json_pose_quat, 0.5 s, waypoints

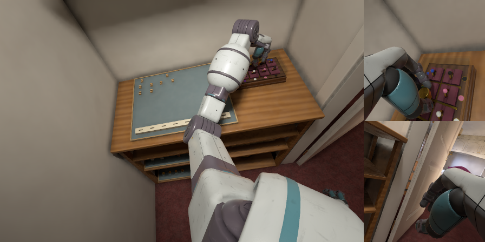R 428 -70 623, 56 13 -82, 83 -17 53, 30, tips 21 33 154, 30 83 155, 6 83 154. L 856 410 910, 1 -2 -100, -97 23 -2, 21, tips 21 -32 153, 34 -74 155, 9 -74 154. Base. Camera 61 249 1604, 38 40 -83, 51 -84 -18
{"right": {"position": [0.428, -0.070, 0.623], "rotation": [0.141, 0.719, 0.628, 0.263], "gripper": 0.030, "thumb": [0.021, 0.033, 0.154], "index": [0.030, 0.083, 0.155], "middle": [0.006, 0.083, 0.154]}, "left": {"position": [0.856, 0.410, 0.910], "rotation": [0.001, 0.621, -0.784, 0.011], "gripper": 0.021, "thumb": [0.021, -0.032, 0.153], "index": [0.034, -0.074, 0.155], "middle": [0.009, -0.074, 0.154]}, "base": [0.000, 0.000, 0.000]}

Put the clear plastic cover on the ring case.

{"right": {"position": [0.429, -0.069, 0.623]}, "left": {"position": [0.856, 0.410, 0.930], "rotation": [0.002, 0.620, -0.785, 0.011], "gripper": 0.049, "thumb": [0.021, -0.021, 0.153], "index": [0.033, -0.091, 0.155], "middle": [0.009, -0.093, 0.154]}}
